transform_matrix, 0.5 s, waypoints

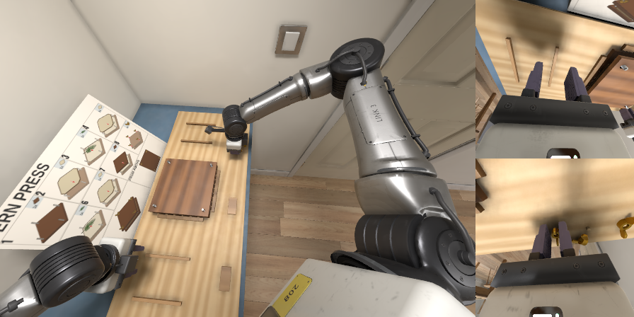R 483 -259 42, 0 0 -100, 71 -70 0, 17. L 363 193 113, 0 0 -100, 71 -71 0, 40. Base. Camera 210 -42 603, 36 -31 -88, -65 -76 0
right matrix: 0.703 0.711 0.000 0.483 0.711 -0.703 0.000 -0.259 0.000 -0.001 -1.000 0.042; gripper: 0.017
left matrix: 0.706 0.708 -0.002 0.363 0.708 -0.706 -0.001 0.193 -0.002 -0.001 -1.000 0.113; gripper: 0.040
base: 0.000 0.000 0.000

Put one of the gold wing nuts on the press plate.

right matrix: 0.703 0.712 0.000 0.483 0.712 -0.703 0.000 -0.259 0.000 -0.001 -1.000 0.043; gripper: 0.000
